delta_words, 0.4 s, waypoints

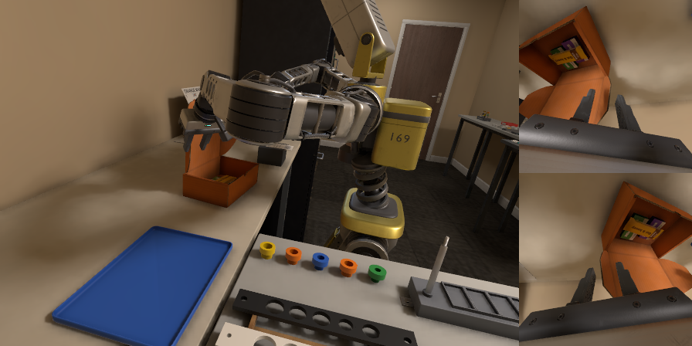R -40 236 1094, -55 83 -10, 17 -1 -98, 38. L -158 234 810, -31 83 47, -82 1 -57, 38. Base. Camera 1277, 3 34 94, 100 -9 0

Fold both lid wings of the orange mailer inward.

R left 13 down 2 away 38 tipnear 2 ccw 28 tipleft 3 open 13 L left 36 down 2 near 19 tipaway 4 cw 29 tipleft 1 open 13 B500500500
